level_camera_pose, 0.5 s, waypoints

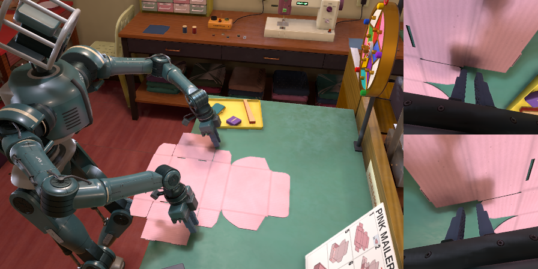R -32 962 806, 35 93 -7, 20 0 98, 22. L 56 962 1233, 35 94 -6, 21 -2 98, 16. Base. Camera 1848, 0 60 80, 100 1 0
R492740452535593493520500598022 L514741558535594494521498598016 B500500500

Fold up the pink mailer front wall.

R491739471528596495520500598089 L489739548539592493521499598000
